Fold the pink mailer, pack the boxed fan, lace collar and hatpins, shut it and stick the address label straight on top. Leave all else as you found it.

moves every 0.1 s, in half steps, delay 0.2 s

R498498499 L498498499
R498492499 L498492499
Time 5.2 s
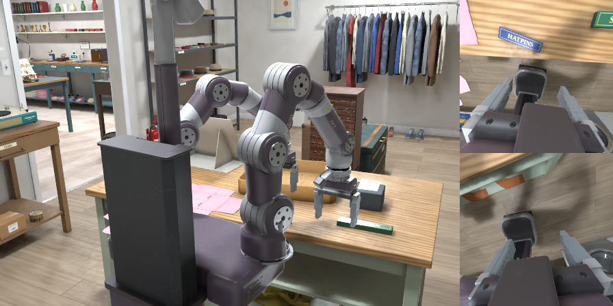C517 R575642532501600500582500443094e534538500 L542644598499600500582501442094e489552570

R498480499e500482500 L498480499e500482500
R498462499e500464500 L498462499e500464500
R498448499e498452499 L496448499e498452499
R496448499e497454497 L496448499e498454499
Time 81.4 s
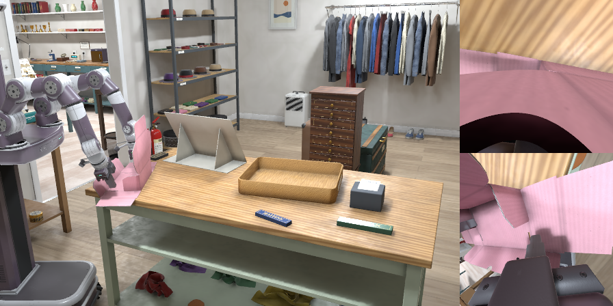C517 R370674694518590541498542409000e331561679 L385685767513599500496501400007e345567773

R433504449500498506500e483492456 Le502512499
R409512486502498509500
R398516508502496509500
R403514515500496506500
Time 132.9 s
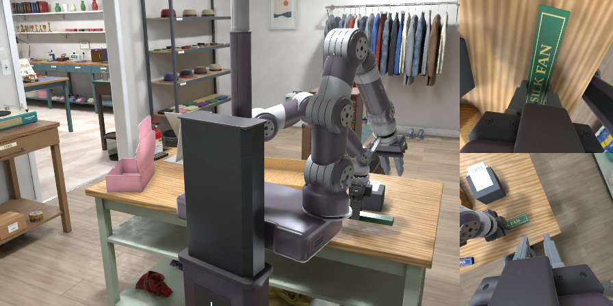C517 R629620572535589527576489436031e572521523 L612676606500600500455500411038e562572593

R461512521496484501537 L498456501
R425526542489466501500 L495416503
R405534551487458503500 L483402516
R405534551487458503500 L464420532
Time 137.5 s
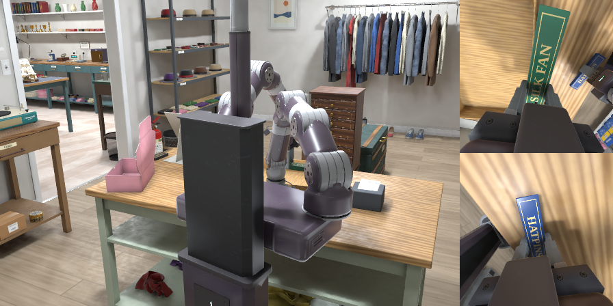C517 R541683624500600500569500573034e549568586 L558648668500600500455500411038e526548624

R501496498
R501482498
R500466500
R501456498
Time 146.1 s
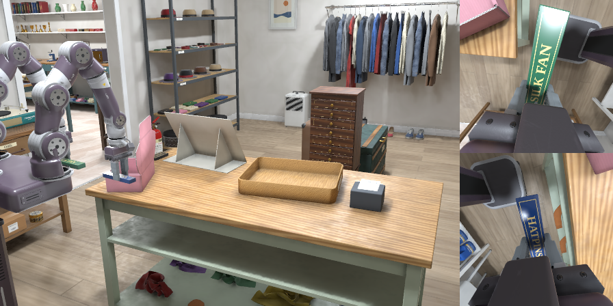C517 R392647646500600500555500583033e372528623 L315649701501600500445500417038e295529678

B498520499
B499512499
B500506498
B502506493
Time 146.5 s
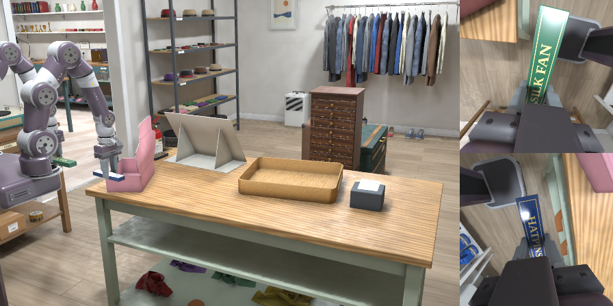C517 R381647652500600500556500583033e361528629 L305649707501600500444500417038e284529684

B504512485
B506521475
B508529466
B511536457
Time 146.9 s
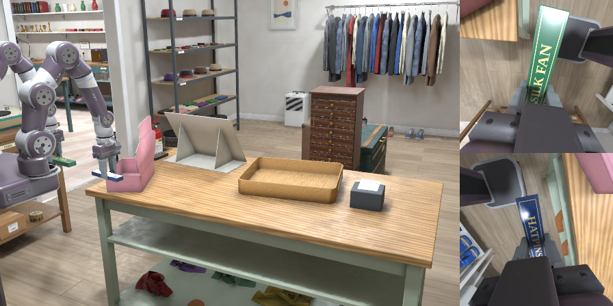C517 R381647652499600500558500582033e359528630 L305649708500600500442500418038e283529687

B513544449
B515549442
B518555435
B520560429
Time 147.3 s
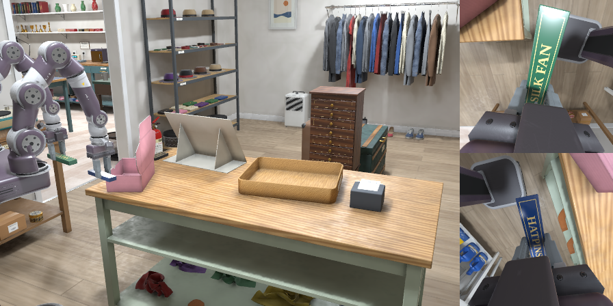C517 R375647653500600500566500576033e350528633 L306649717500600500435500424038e282529699

B521563425
B522566421
B523568418
B523570417
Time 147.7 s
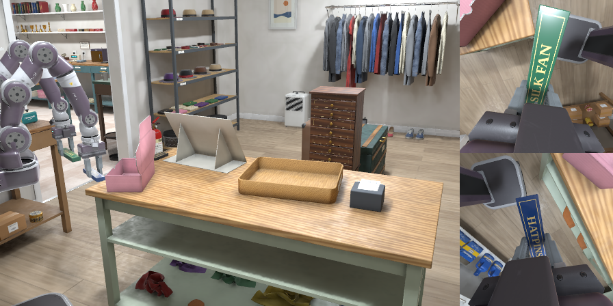C517 R364647656500600500581500559033e337528641 L311649734500600500420500441038e283529719

B524570416
B524569417
B523567420
B521566422
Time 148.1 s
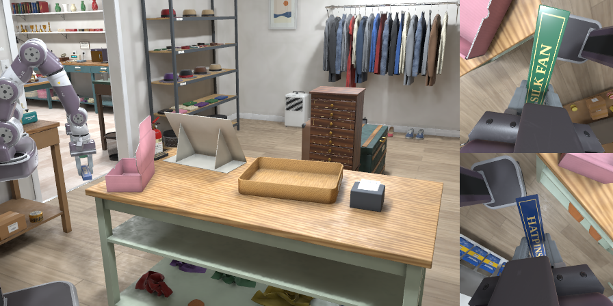C517 R354647662500600500592500538033e324528654 L320649750500600500408500462038e290529743

B520563425
B519559430
B517553437
B515547444
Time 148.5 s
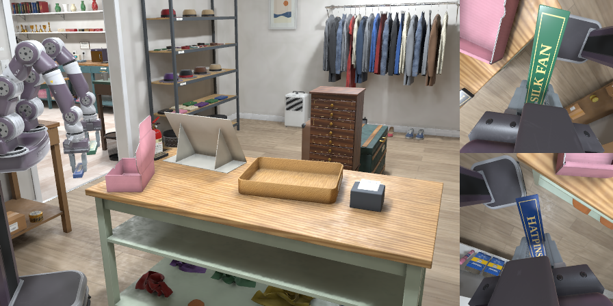C517 R345647670500600500599500516033e314528669 L333649764500600500401500484038e302529763

B513542450
B510534460
B508527468
B506519477
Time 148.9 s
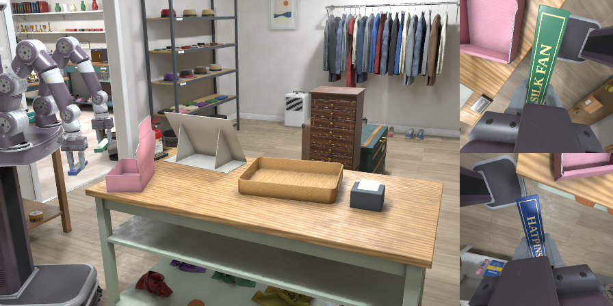C517 R341647677500600500600500499033e310528681 L344649771500600499400500500038e313529776

B503511487
hold
hold
hold
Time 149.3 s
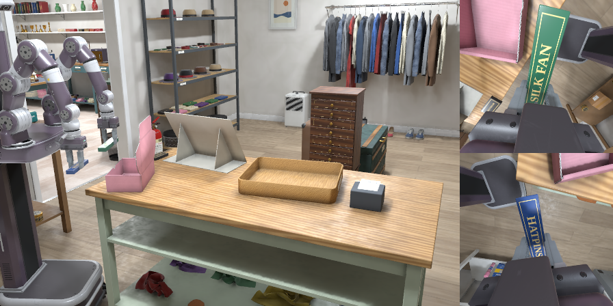C517 R339647680500600500600500492033e309528687 L350649774500600499400500507038e319529781

hold
hold
hold
hold
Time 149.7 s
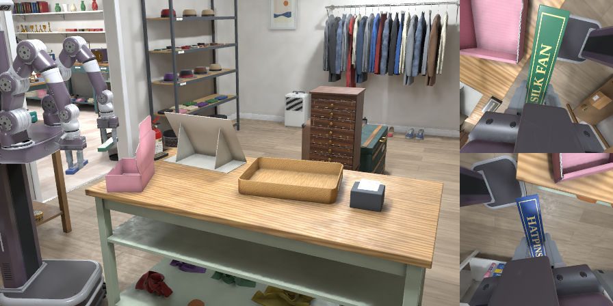C517 R339647680500600500600500492033e309528687 L349649773500600500400500508038e319529781

hold
L530508475
L561516450
L579520436
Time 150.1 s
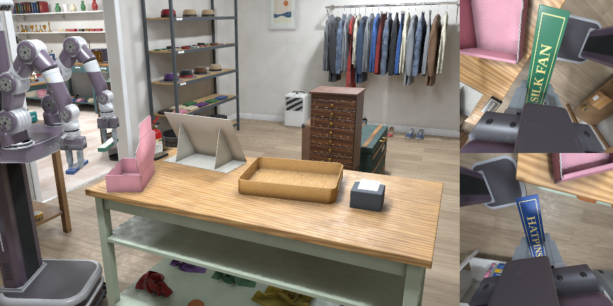C517 R339647680500600500600500492033e309528687 L350649773500600500400500507038e319529781

L580520435
L579520436499498498500
L577522438
L574532441
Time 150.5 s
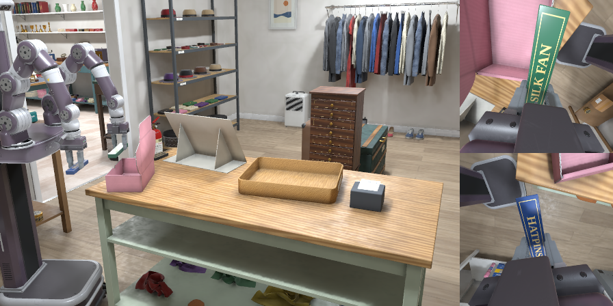C517 R339647680500600500600500492033e309528687 L364653762499600501400499507038e329536774

L566544447
L545566463
L522584481
L506590493
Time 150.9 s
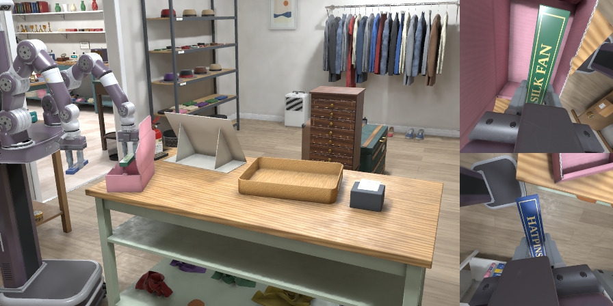C517 R339647680500600500600500492033e308528687 L380662749500600501400500507038e339548766

L500582500
L498566501
L498546501500500500520
L500522500
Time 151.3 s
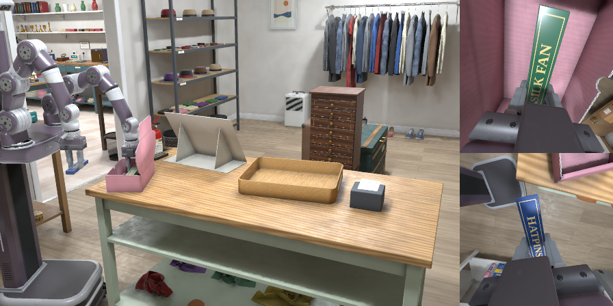C517 R339647680500600500600500492033e308528687 L382680747500600500400500507038e347562762

hold
hold
L498498501
hold
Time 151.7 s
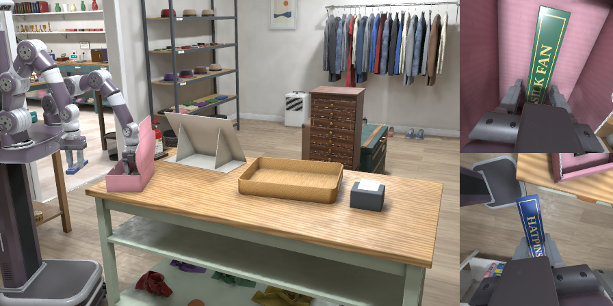C517 R339647680500600500600500492033e308528687 L382684747499600500400499507058e349567761

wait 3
L499500504
hold
hold
L498498501
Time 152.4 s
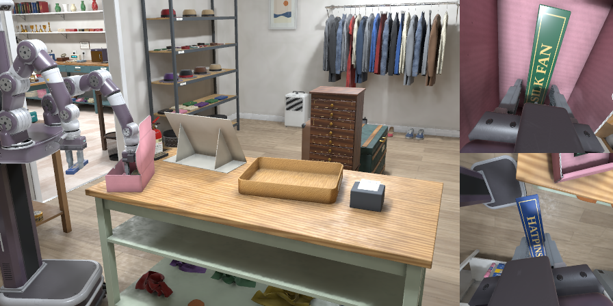C517 R339647680500600500600500492033e308528687 L382684748500600500400500507058e349567761

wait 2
L498498501498500499460
L499496502498500499460
L499496502500498500460
L498498501501500498490
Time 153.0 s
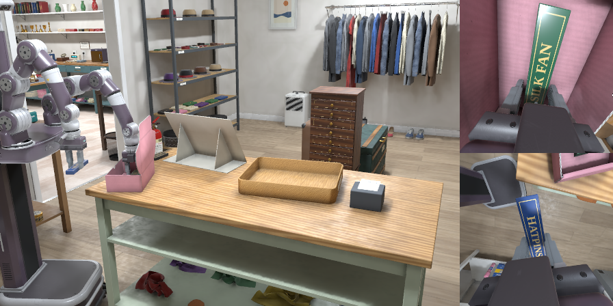C517 R339647680500600500600500492033e308528687 L382684748500600500400500507040e349567762

L498498499501500498490
L498498499500500500490
L497498495
L497496487
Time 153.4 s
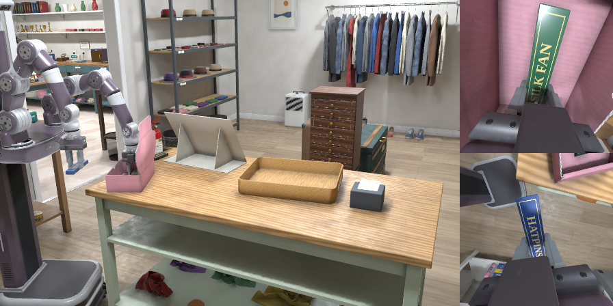C517 R339647680500600500600500492033e308528687 L382684748500600500400500506038e349566762

L497494479
L499498475
L497502481500500500520
hold
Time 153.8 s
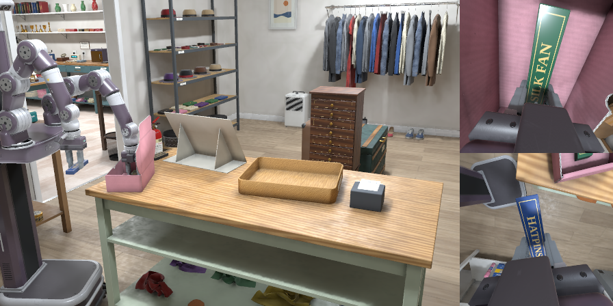C517 R339647680500600500600500492033e308528687 L382684745500600500400500506038e349566760

hold
hold
hold
hold
L500464500
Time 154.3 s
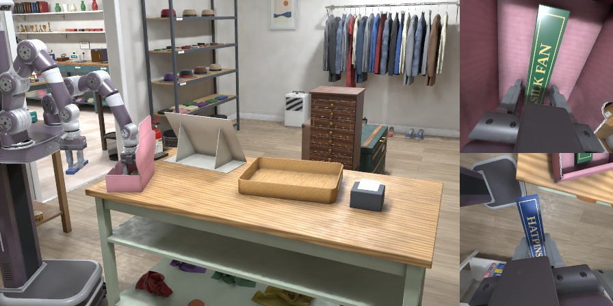C517 R339647680500600500600500492033e308528687 L382684743500600500400500506058e348567758

L499426502
L498400501
L497396505500496500500
L498410522499476498500
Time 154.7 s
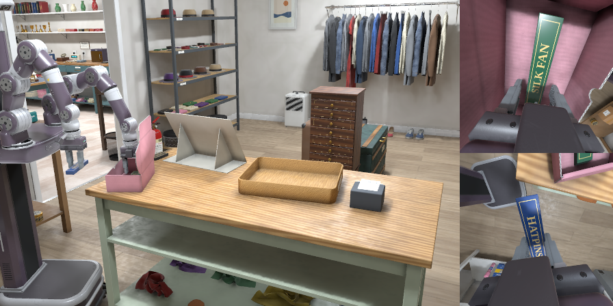C517 R339647680500600500600500492033e308528687 L382675743500600500400500506058e346562759

L499434543497454495520
L499466556498440493500
L500488560498434491500
L498498562496432491500
